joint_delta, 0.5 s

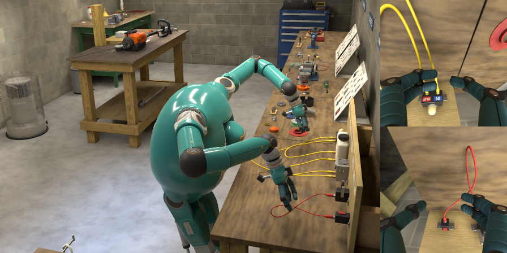R joints 52 90 -38 130 68 -79 -33, 437 -344 104, 41 -10 -91, 2 99 -10, 64, tips 0 -41 141, 12 40 142, -12 40 142. L joints 75 95 -67 129 70 -70 -30, 444 351 106, 41 11 -91, -3 99 10, 21, tips 0 19 130, 12 -18 131, -12 -19 130. Torso joints 470. Base. Camera 526 -1688 954, -30 87 -38, 95 31 -3

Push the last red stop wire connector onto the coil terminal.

done
